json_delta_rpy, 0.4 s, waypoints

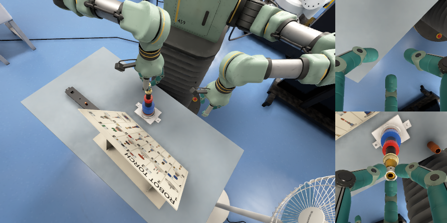R 442 -38 259, 0 0 -100, -98 -22 0, 13, tips 0 -16 147, 13 7 146, -12 7 146. L 396 203 199, -1 0 -100, -56 -83 1, 41, tips 0 28 146, 25 -14 146, -25 -14 146. Base. Camera 746 103 744, -43 -6 -90, -39 91 12

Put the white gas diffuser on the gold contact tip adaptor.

{"right": {"position": {"x": 0.2, "y": 0.0, "z": -4.6}, "grip": 0.00, "thumb": {"thumb_x": 0.0, "thumb_y": -0.9, "thumb_z": 0.0}, "index": {"index_x": -1.0, "index_y": 0.0, "index_z": -0.2}, "middle": {"middle_x": 1.0, "middle_y": -0.1, "middle_z": 0.0}}, "left": {"position": {"x": 0.1, "y": 0.1, "z": -0.1}, "thumb": {"thumb_x": 0.0, "thumb_y": 0.2, "thumb_z": -0.3}, "index": {"index_x": 0.0, "index_y": -0.7, "index_z": 0.1}, "middle": {"middle_x": -0.6, "middle_y": 0.1, "middle_z": -0.2}}, "base": {"forward": 0.0, "left": 0.1, "turn_left": 0.0}}
